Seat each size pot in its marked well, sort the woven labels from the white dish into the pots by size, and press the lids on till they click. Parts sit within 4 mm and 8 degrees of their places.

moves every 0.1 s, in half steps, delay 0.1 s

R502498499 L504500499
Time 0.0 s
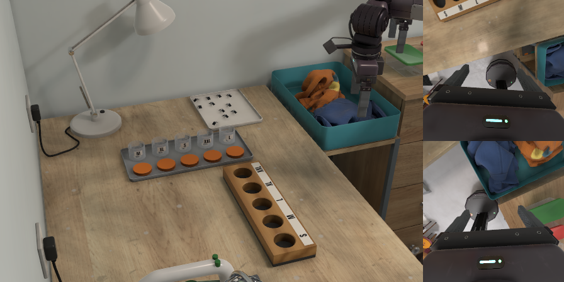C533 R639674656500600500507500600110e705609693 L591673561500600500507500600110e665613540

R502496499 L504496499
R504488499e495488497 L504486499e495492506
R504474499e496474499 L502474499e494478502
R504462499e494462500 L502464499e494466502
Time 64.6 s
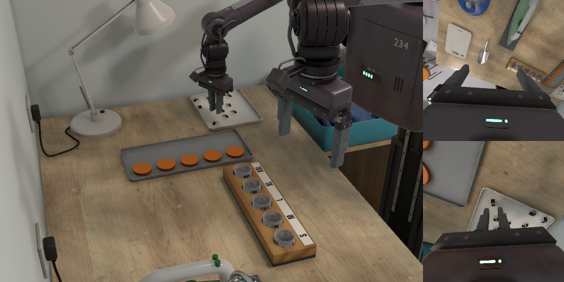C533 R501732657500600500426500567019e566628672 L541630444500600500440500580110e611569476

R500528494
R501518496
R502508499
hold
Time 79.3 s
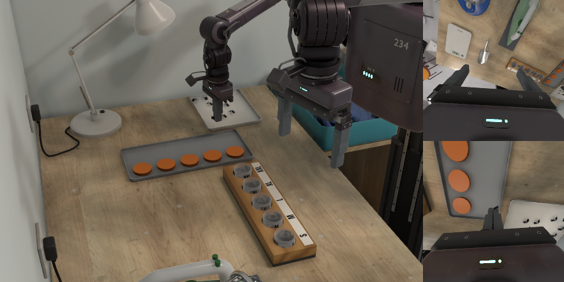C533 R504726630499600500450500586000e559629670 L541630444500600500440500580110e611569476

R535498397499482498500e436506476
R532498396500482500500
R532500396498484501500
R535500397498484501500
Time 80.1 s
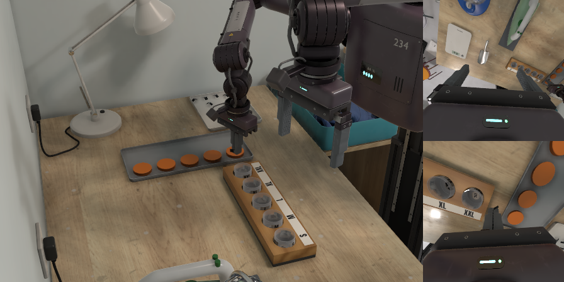C533 R517726584500600500429500571000e526630652 L541630444500600500440500580110e611569475

R515504455498494501500
R510504478
R506502492
hold
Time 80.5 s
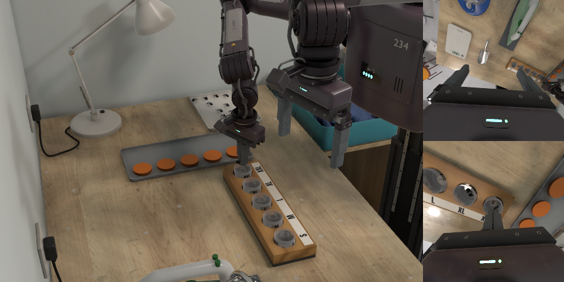C533 R521727574500600500426500567000e518631642 L541630444500600500440500580110e611569476

hold
hold
hold
R501492516
R499484538500502500500
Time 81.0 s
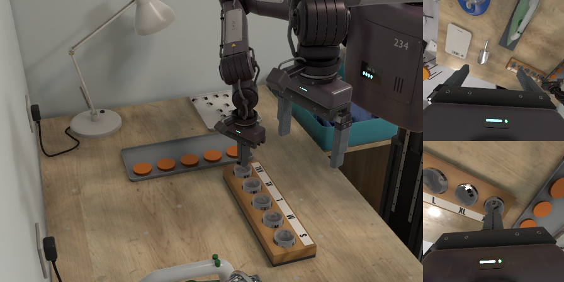C533 R521727574500600500426500567000e517631642 L541630444500600500440500580110e611569475

R500486565500508500500
R498494587500516500519
R498498599500528500500
R497500604500534500500e604498570
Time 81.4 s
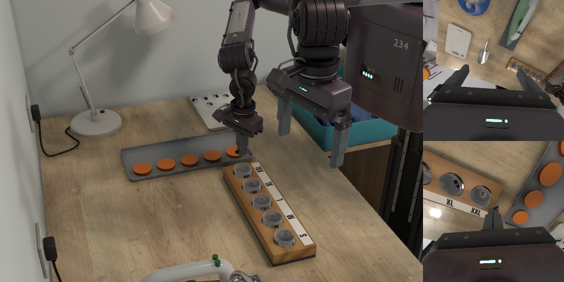C533 R520725587500600500430500572000e529630655 L541630444500600500440500580110e611569475

R496500602500536500500e607502559
R496498602500538500500e604500545
R496498602502538499500e593494536
R496500602502538499500e576480520
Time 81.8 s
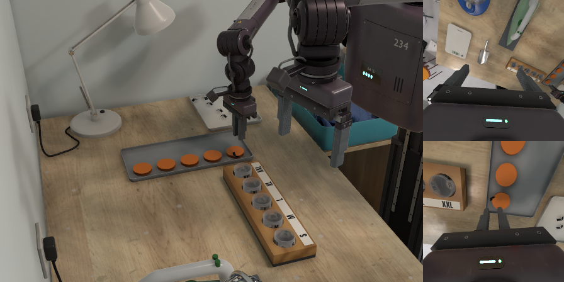C533 R519725609500600499453501588019e554629669 L541630444500600500440500580110e611569476

R495498602500536500500
R495498604501536502500
R497498604503538501500
R497498604502538499500
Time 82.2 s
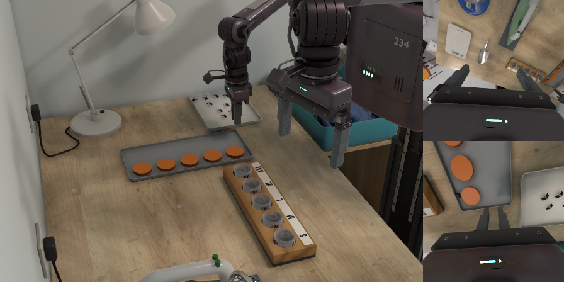C533 R517725632500600499479501598019e571625673 L541630444500600500440500580110e611569475

R496498602500536500500e538500501
R496498602500536500500e532504500
R496500602500538500500e519500500
R495504598501538502500e508502499
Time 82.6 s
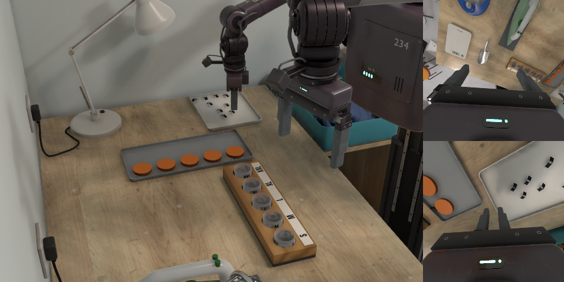C533 R516725655500600499507501600019e580624673 L541630444500600500440500580110e611569475

R497518583503538501500e494510500
R499532563502536499500e488520502
R499544536500528500500e482524502
R501550510501522502500
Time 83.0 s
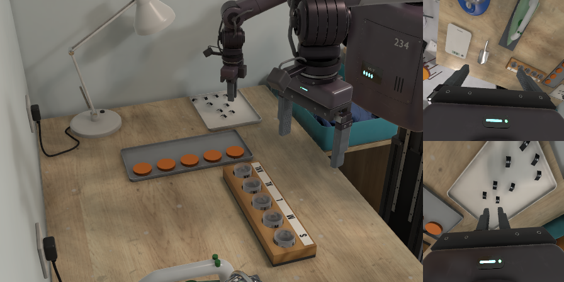C533 R515729673500600500535500594019e581626673 L541630444500600500440500580110e611569476

R502538499
R504520499
R504506499500500500500
hold
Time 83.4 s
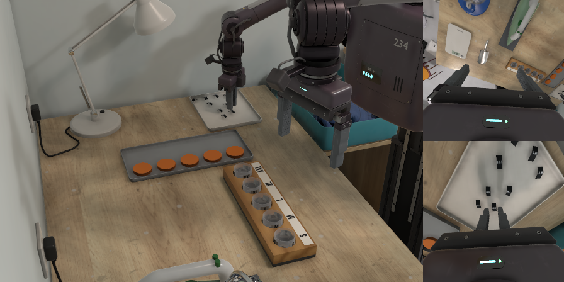C533 R515738675500600500544500590019e579630673 L541630444500600500440500580110e611569476

hold
hold
R503510501
R504520501
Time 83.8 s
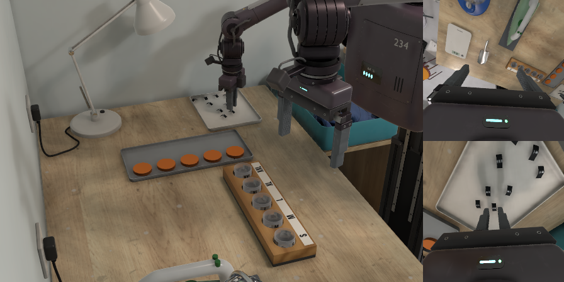C533 R515738675500600500545500589019e578630673 L541630444500600500440500580110e611569476

R504520501
R504514499
R504508499
hold
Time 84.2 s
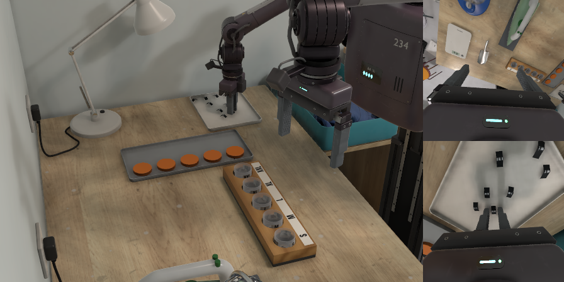C533 R515743675500600500545500590019e577631673 L541630444500600500440500580110e611569476

hold
R503498501500500500481
hold
hold
hold
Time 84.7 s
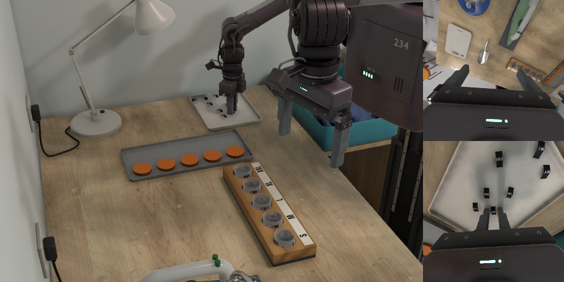C533 R515743675500600500545500590013e576631673 L541630444500600500440500580110e611569476

hold
hold
R502498499
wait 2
R504476499
R503452497
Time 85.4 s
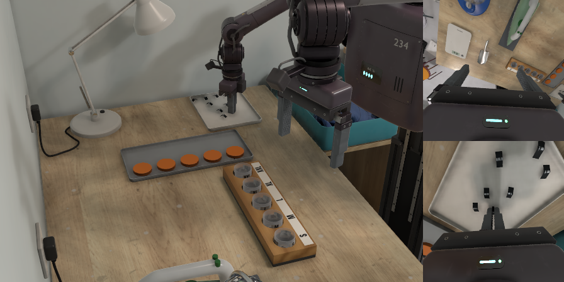C533 R515743675500600500545500590004e576631673 L541630444500600500440500580110e611569476

R504434492
R502428480
R498446448e508492499
R497470417e497508499
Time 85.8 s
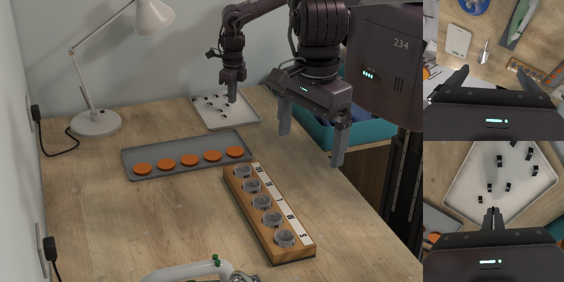C533 R515730673500600500545500590004e581626673 L541630444500600500440500580110e611569476

R495488397500494500500
R495496390500488500500
R498498387500482500500
R498498387498478501500e449510497
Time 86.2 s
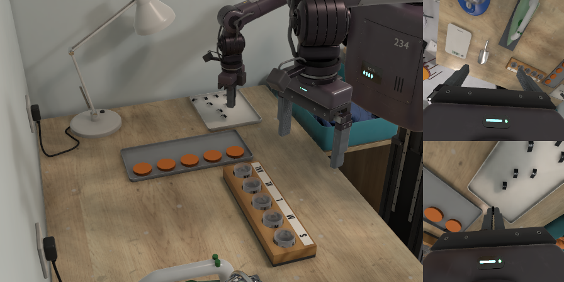C533 R514726652500600500541500591004e578627673 L541630444500600500440500580110e611569475

R498498387498476501500e436514495
R497498390500476500500e421508489
R497500390500474500500e410508482
R500500387500474500500
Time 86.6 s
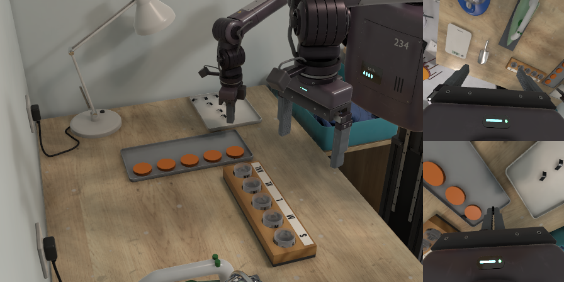C533 R513726628500600500524500597004e565629672 L541630444500600500440500580110e611569475

R504498387500476500500
R507498389498476501500
R511498389498476501500
R516498390500476500500
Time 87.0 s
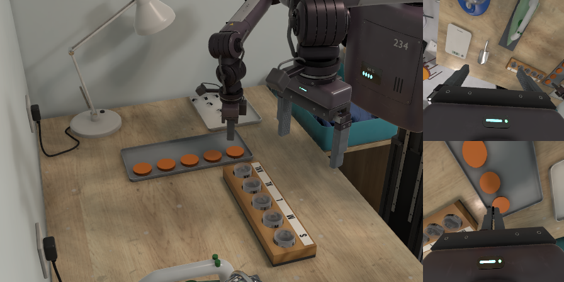C533 R513726603500600500505500600004e543630664 L541630444500600500440500580110e611569476

R520498391500476500500
R524498390498474501500e405496404
R529498392498474501500
R531496394500476500500
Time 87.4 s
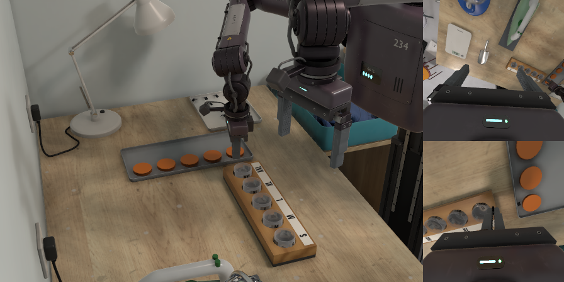C533 R517727579500600500486500599004e521630647 L541630444500600500440500580110e611569476

R536498401499478498500
R538498406500478500500e454518395
R538498406498476501500e472554404
R542498401498476501500e483576405
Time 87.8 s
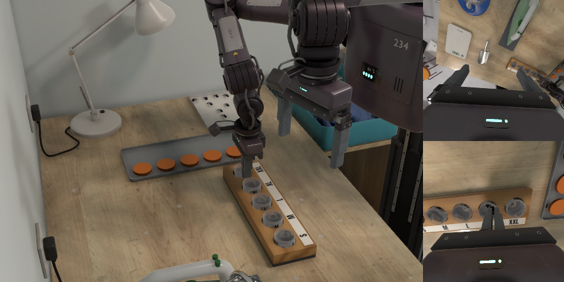C533 R523726557500600501469499595004e507631623 L541630444500600500440500580110e611569476

R545500398500476500500e488562390
R545498396500476500500e491522379
R539498406500478500500e495488386
R532500423498484501500e501474405
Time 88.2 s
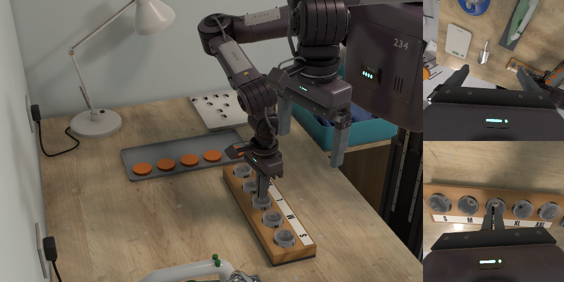C533 R532726534500600500452500588004e505642599 L541630444500600500440500580110e611569475

R524502449498490501500e505482436
R513504475
R506504492
hold
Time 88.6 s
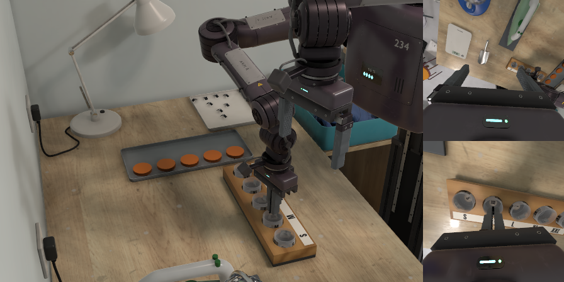C533 R537727522500600500445500583004e505639584 L541630443500600500440500580110e612569475

hold
hold
hold
hold
hold
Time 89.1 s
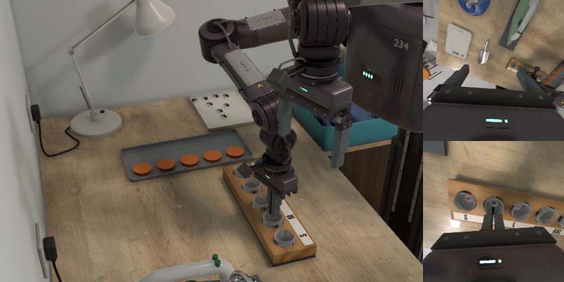C533 R537727522500600500445500583004e505639584 L541630444500600500440500580110e611569475

R501500502
hold
R501500502
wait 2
R503512501e500494494
R503526501e501492489
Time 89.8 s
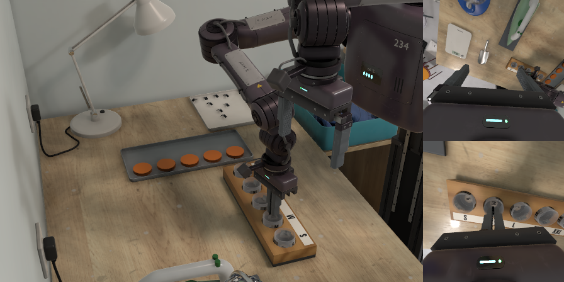C533 R537728522500600500445500583004e505639584 L541630444500600500440500580110e611569475

R501534502e503500489
R501532502
R503524501500500500500
R501514502500500500510
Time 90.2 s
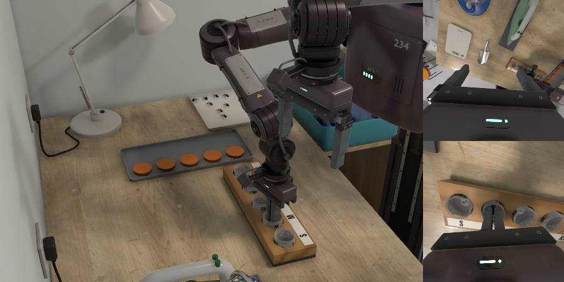C533 R537735522500600500445500583004e505639583 L541630444500600500440500580110e611569475

R501506502
hold
hold
hold
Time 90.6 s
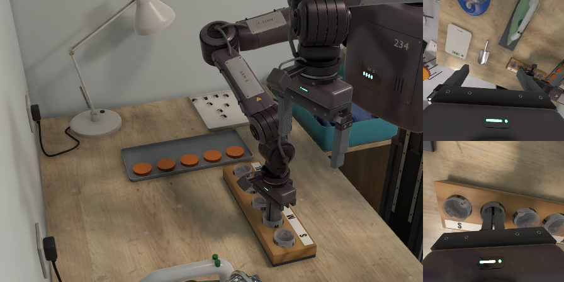C533 R537737522500600500445500583008e506640583 L541630444500600500440500580110e611569475

hold
hold
hold
R503478501
R503458501
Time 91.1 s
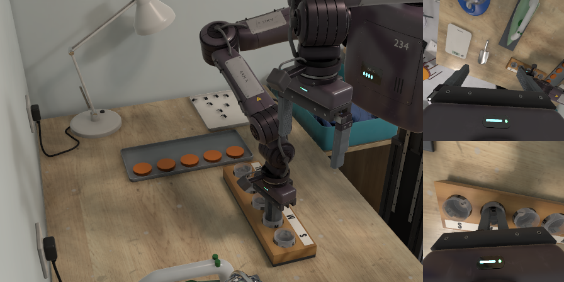C533 R537736522500600500445500583014e506640583 L541630444500600500440500580110e611569475

R500452506
R498456515e496502522
R492470540500496500500e492490542
R485488572500492500540e490466562
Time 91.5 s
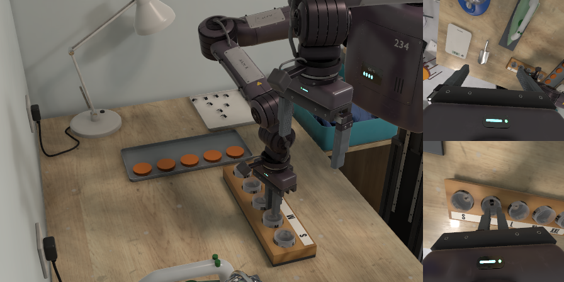C533 R537726524500600500445500583014e505638586 L541630444500600500440500580110e611569475

R479494593500488500540e494468586
R478498603500486500540e502484604
R477500606500484500540
R477500606502484499540
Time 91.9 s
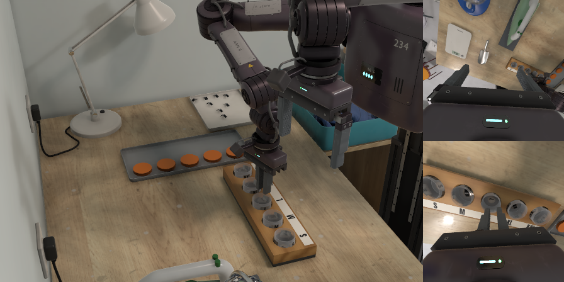C533 R532726545500600499437500578022e503632605 L541630444500600500440500580110e611569475

R477498606502484499539
R479498605501484502500
R479498605501484502500
R477500606500484500500
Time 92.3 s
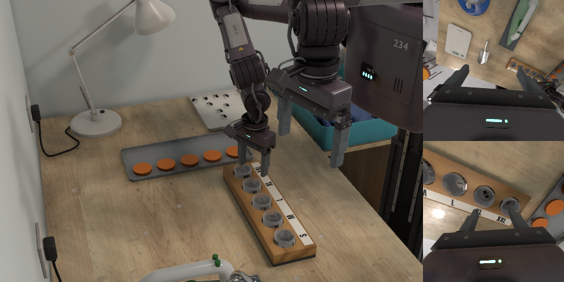C533 R526726568500600500428500569069e511631632 L541630444500600500440500580110e611569476

R477500606502484499500
R479498605503484501500
R478498603501482502500
R478500601500482500500
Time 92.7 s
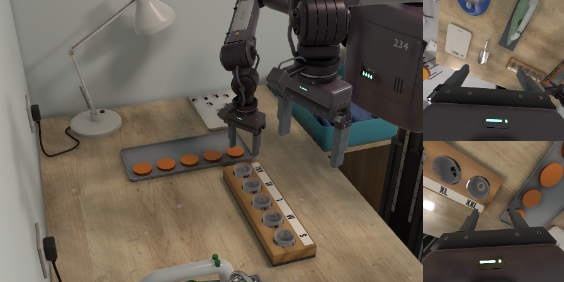C533 R521726591500600500420500560069e531630656 L541630444500600500440500580110e611569476

R478510597500484500500e584500547 Le492502502
R482522583503484501500e562502531
R489538552501486502500
R497548524500490500500
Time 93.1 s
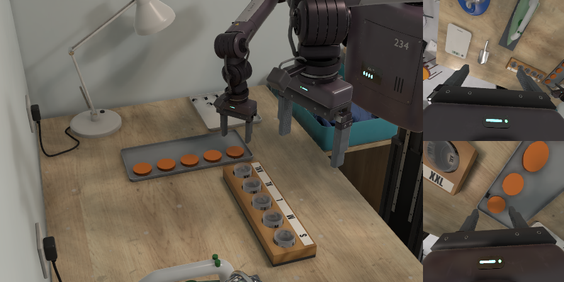C533 R516729610500600500413500549069e551629668 L541630444500600500440500580110e611569476

R500538506
R502522499
R504508499
hold
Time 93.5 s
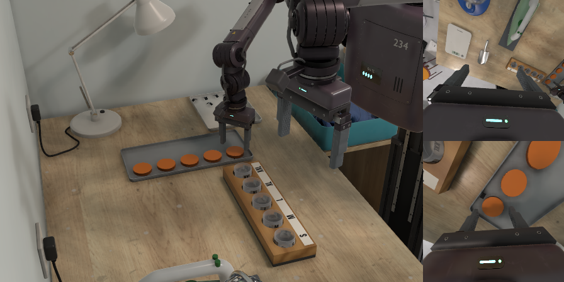C533 R516737612500600500412500547069e549629667 L541630444500600500440500580110e611569476

R504498501
hold
hold
hold
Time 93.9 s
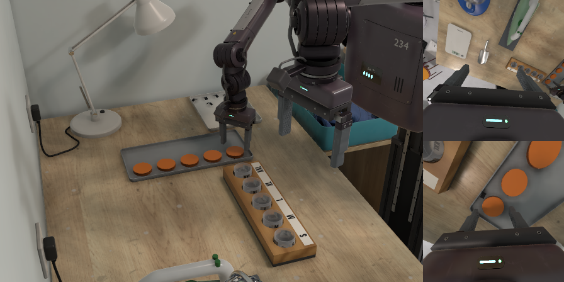C533 R516737612500600500412500547069e549629667 L541630444500600500440500580110e611569476

hold
R502498499
R503498497
hold
hold
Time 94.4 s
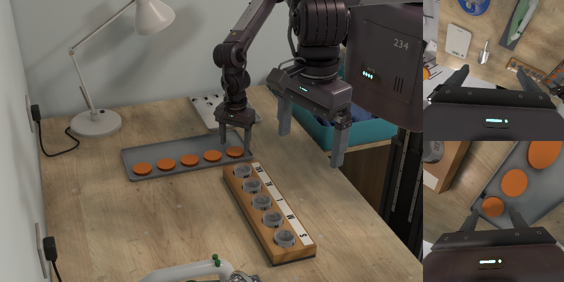C533 R516737612500600500412500547069e548629667 L541630444500600500440500580110e611569476

hold
R502514499500492500500
R502526499500484500500
R502526499
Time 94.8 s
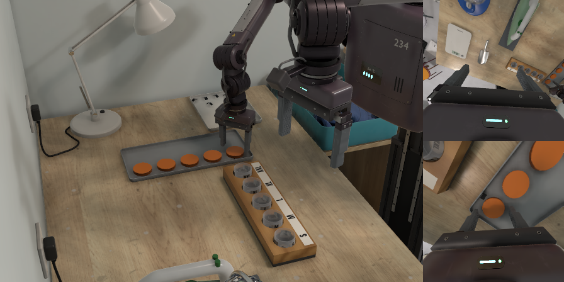C533 R516739612500600500410501543069e547629666 L541630444500600500440500580110e611569476

R502518499501496502500
R504508499
hold
hold
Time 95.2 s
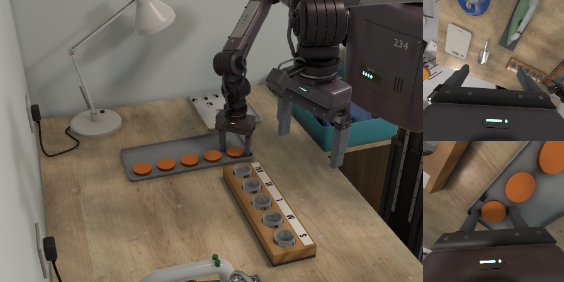C533 R516743611500600500408500540069e544629665 L541630444500600500440500580110e611569476

R502498499500500500478
hold
hold
hold
hold
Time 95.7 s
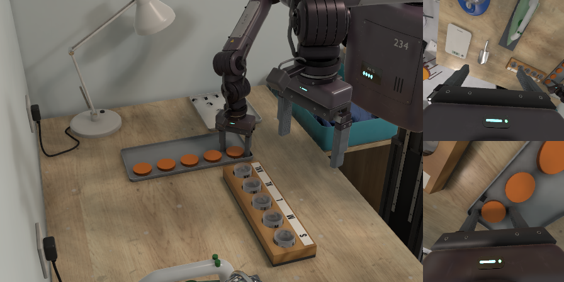C533 R516743611500600500408500540069e544629665 L541630444500600500440500580110e611569476

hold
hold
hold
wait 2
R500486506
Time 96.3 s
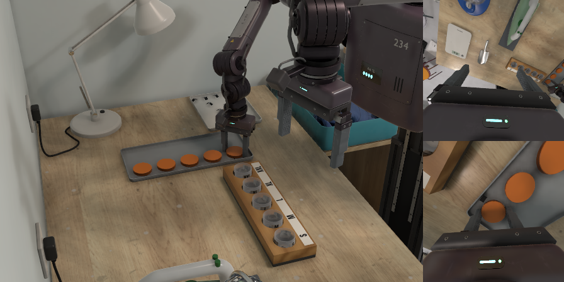C533 R516743611500600500408500540055e544629665 L541630444500600500440500580110e611569476

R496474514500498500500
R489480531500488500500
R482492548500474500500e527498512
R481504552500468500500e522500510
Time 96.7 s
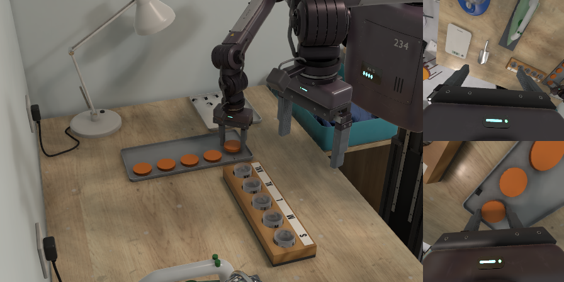C533 R514739616500600500406500533055e548628667 L541630444500600500440500580110e611569476

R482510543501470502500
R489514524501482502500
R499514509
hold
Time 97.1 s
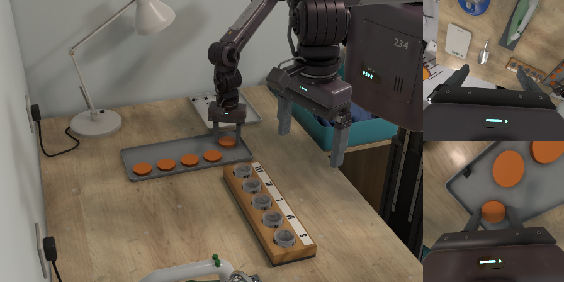C533 R510742624500600500401500517055e552628668 L541630444500600500440500580110e611569476

R504500499
hold
hold
R502498499500500500513
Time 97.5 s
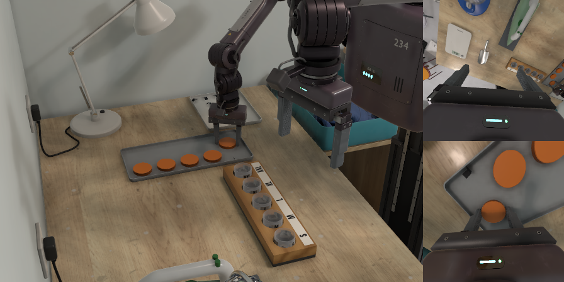C533 R511743624500600500401500517055e551628668 L541630444500600500440500580110e611569475

hold
hold
hold
R503496501
R503482501
